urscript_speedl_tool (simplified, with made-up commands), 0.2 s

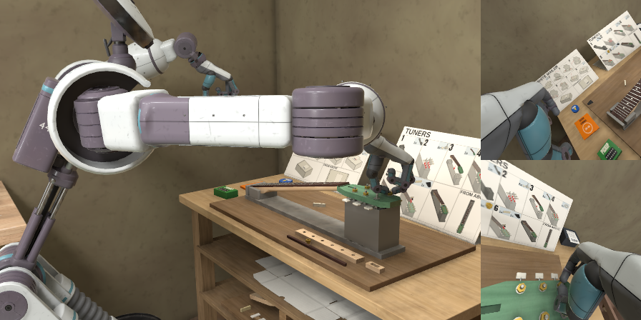R 378 398 1242, -2 100 1, 100 2 1, 0, tips 24 44 133, 27 72 135, 9 55 79. L -82 215 1881, 1 100 0, -94 0 -35, 42, tips 22 -16 147, 21 -101 148, 9 -55 93. Base. Camera 566, -1 23 97, 100 4 0

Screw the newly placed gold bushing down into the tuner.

right: speedl(in_tool([0.000, -0.009, 0.000, -0.01, 0.03, 1.91]), a=5)
right: rq_move(255)
right: set_thumb([0.000, 0.000, 0.000])
right: set_index([0.000, -0.009, -0.004])
right: set_middle([0.000, 0.000, 0.000])
left: speedl(in_tool([0.000, 0.000, 0.000, 0.00, 0.00, 0.00]), a=5)
left: rq_move(166)
left: set_thumb([0.000, 0.000, 0.000])
left: set_index([0.000, 0.000, 0.000])
left: set_middle([0.000, 0.000, 0.000])
set_base([0.000, 0.000, 0.00])
